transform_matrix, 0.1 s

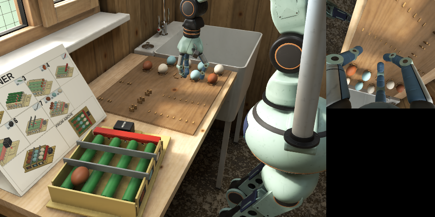R 329 -51 124, 3 2 -100, 100 3 3, 40, tips 0 -54 146, 13 8 147, -13 8 146. Base. Camera -12 955 650, 34 -77 -55, -91 -41 0
matrix: -0.034 0.999 0.028 0.329 0.999 0.033 0.024 -0.051 0.023 0.029 -0.999 0.124; gripper: 0.040; thumb: 0.000 -0.054 0.146; index: 0.013 0.008 0.147; middle: -0.013 0.008 0.146
base: 0.000 0.000 0.000

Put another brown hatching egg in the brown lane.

matrix: -0.015 1.000 0.015 0.319 1.000 0.015 0.012 -0.105 0.011 0.015 -1.000 0.124; gripper: 0.041; middle: -0.012 0.008 0.146
